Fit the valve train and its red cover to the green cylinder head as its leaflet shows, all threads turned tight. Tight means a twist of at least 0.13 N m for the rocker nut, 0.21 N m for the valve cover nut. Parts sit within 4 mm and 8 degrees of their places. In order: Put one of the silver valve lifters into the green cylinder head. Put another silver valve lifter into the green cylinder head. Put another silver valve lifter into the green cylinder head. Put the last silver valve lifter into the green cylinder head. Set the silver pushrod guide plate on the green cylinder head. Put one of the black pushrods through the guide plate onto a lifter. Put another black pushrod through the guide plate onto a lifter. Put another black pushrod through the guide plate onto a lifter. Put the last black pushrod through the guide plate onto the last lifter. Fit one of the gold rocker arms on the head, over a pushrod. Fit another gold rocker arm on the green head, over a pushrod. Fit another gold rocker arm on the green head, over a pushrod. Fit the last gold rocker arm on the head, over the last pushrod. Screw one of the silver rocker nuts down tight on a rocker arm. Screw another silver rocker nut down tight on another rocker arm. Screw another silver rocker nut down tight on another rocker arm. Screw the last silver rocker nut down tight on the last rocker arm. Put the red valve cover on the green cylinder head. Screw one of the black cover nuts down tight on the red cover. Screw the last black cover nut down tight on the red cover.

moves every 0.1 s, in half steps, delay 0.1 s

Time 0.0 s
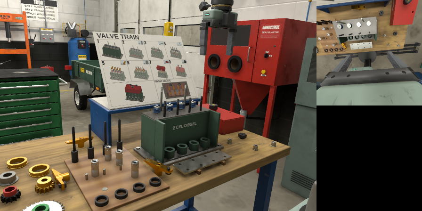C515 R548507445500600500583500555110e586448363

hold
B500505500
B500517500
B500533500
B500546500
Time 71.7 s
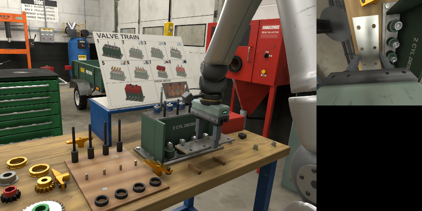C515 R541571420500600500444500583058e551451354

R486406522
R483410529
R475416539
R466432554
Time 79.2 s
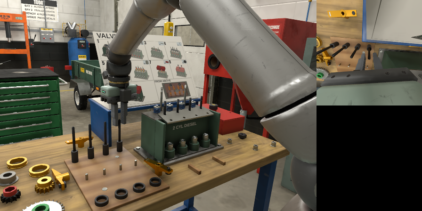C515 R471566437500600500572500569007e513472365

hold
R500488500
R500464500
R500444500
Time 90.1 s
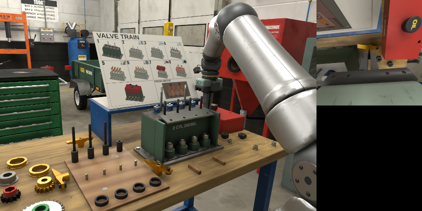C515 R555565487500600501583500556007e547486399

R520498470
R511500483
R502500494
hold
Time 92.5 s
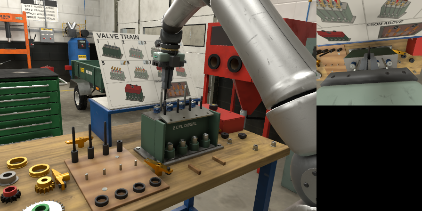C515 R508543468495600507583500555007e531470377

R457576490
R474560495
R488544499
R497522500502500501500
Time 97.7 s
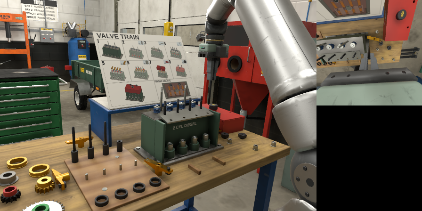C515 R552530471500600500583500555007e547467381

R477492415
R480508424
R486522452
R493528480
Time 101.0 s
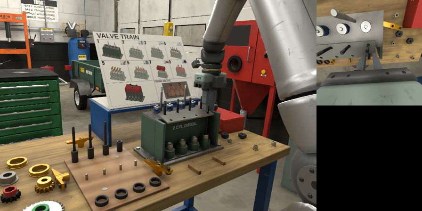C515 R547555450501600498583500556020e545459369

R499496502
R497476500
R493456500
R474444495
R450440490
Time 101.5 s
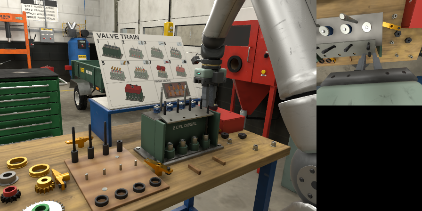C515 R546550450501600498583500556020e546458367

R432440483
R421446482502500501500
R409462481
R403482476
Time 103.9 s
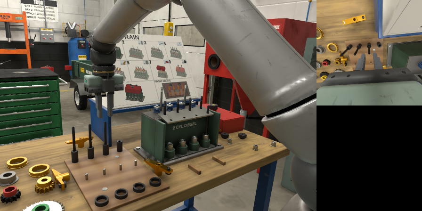C515 R461559430500600500583500555023e512471362

R500532500
R502528501
R503516500
R500504500
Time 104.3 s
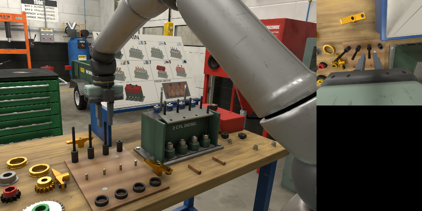C515 R461566430500600500583500555023e511473363

hold
R500500500500500500477
hold
hold
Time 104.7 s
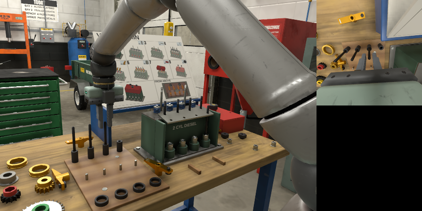C515 R461566430500600500583500555007e511473364

hold
R500496500
R500476500
R500456500
R500444500
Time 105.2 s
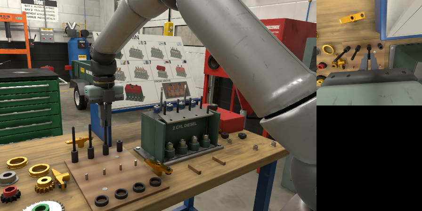C515 R461564430500600500583500555006e511472363

R500440500
R503436500
R510438500
R532440497
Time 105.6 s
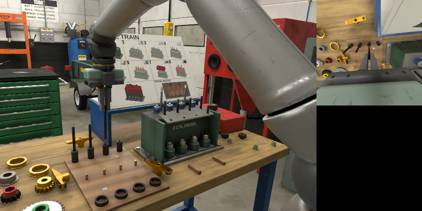C515 R461551430500600500583500555006e514469361

R558440494
R573438493
R579438492
R580436494
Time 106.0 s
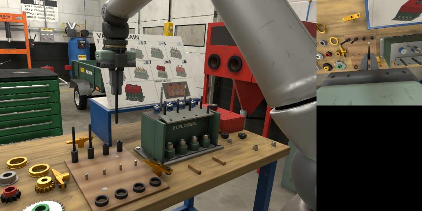C515 R472537429500600500583500555006e523461357

R582436495
R584442496
R587448498
R591458506
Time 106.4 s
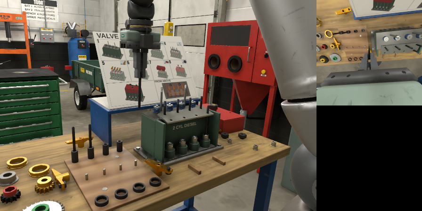C515 R491524428500600500583500555006e536454350

R595470514498500499500
R596490523
R593508530
R588524540
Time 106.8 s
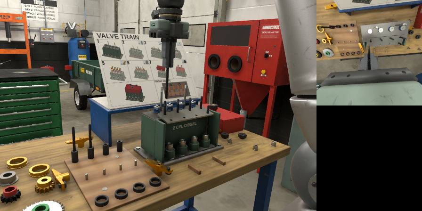C515 R511517431500600499583500555006e545450347

R583536543e499508524
R576540543
R563538536
R541538522
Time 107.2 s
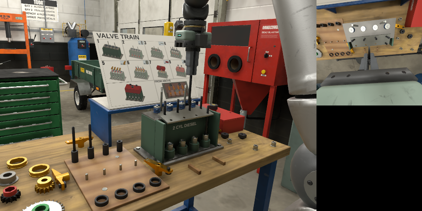C515 R530524440500600499583500555006e546452352

R518536509
R503520502
hold
hold
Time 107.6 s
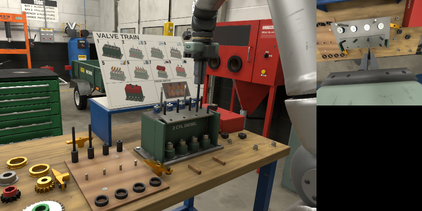C515 R536531443500600499583500555006e546453355

hold
R500500500
R500504500498498499500
R500508500
R499508502
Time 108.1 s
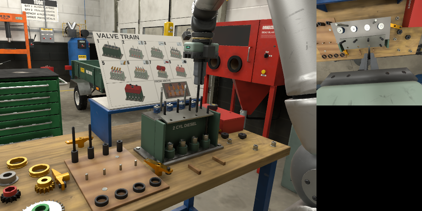C515 R536531443501600499583500556006e545453356

R500508500
R500508500
R500508500
R500508500
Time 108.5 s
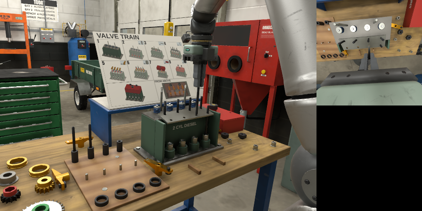C515 R535533443501600499583500556006e545453356

R500508500
hold
R500502500
hold
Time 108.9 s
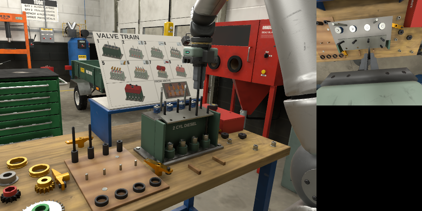C515 R535535443501600499583500556006e545454357

hold
R500516500
R500534500
R500544500
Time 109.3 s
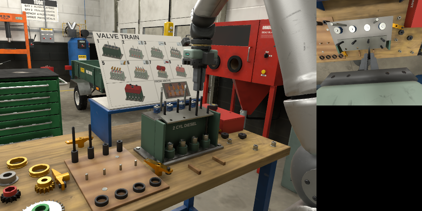C515 R535537443501600499583500556006e545454357

R500544500
R500544500
R501544498
R501542498
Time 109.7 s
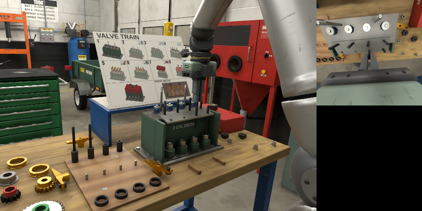C515 R535547443501600499583500556006e543455359

R501538498
R500530500
R500520500
R500512500
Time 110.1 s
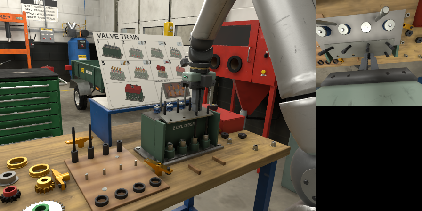C515 R536554443501600499583500556006e542457362

R500506500500500500513
hold
hold
hold
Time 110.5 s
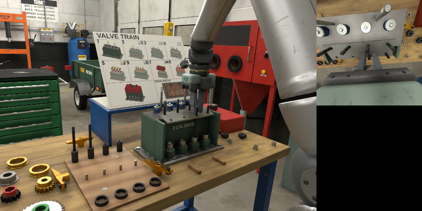C515 R536556443501600499583500556019e542457363

R500496500
R498478499
R494458495
R472454484
R446460472
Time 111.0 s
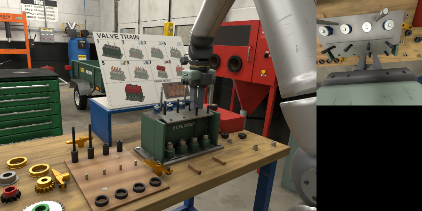C515 R535551442501600499583500556019e543456360

R428464460
R420468454
R414474454
R410478456500500500503
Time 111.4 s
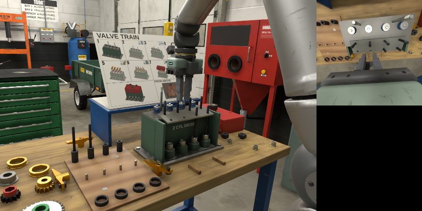C515 R520542434501600499583500556019e542453353

R408486462
R406496468
R401508478
R401516482e451518505
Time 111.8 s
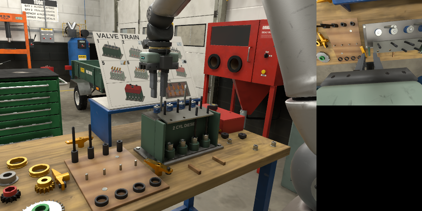C515 R500539426501600499583499556022e538453349

R403524489
R404530494500500503500
R404534500
R404536500502500501500
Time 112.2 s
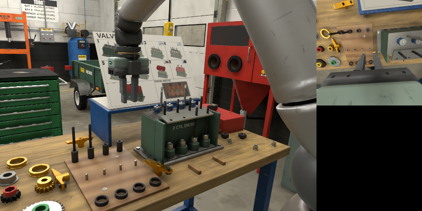C515 R478544423501600499583500556022e526458352

R406538501
R412538500
R429530501
R449520501
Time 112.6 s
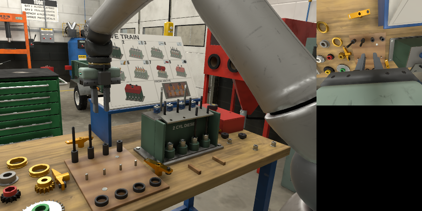C515 R457552423501600500583499556022e513468357

R473510499
hold
R500500500
hold
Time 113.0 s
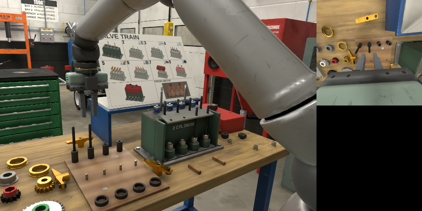C515 R450555423501600500583500556022e508472359

hold
hold
R502516501
R502530501
R500536500
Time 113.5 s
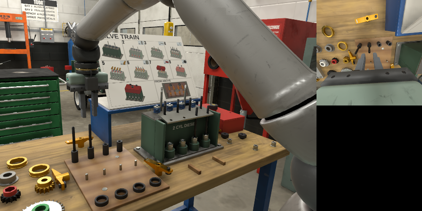C515 R450557423500600500583500556022e508472359

R500534500
R502532501
R502528501
R500518500
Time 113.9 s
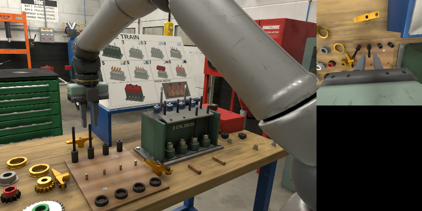C515 R450564423500600500583500556022e507474360

hold
hold
R500498500500502500477
hold
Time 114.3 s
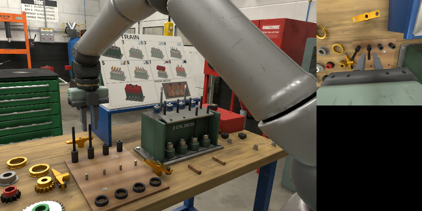C515 R450567423500600500583500556022e506475361

hold
hold
R500496500
R500476500
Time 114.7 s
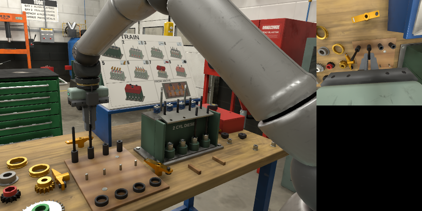C515 R450566423500600500583500555006e506475361

R500454500
R500442500
R500438500
R506438499
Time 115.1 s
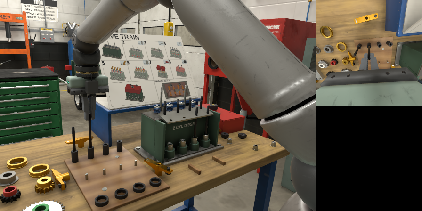C515 R450556423500600500583500555006e508472359

R514440498
R541446496
R572454495
R589458492
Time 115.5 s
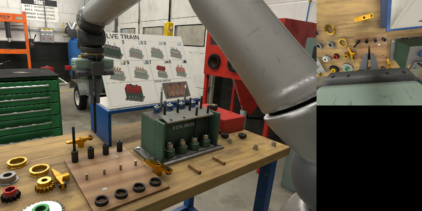C515 R457543423500600500583500555006e513467357

R593458490
R594458492
R596458496
R597462501
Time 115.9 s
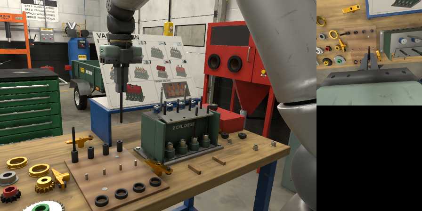C515 R478534421500600500583500555006e528457350

R598468507498498499500
R599476518
R598482527
R596488536
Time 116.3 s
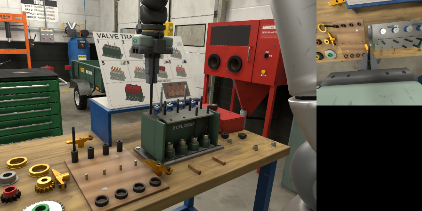C515 R500528424500600500583500556006e540451346

R591496542
R586502546e505504516
R574506541
R548518526
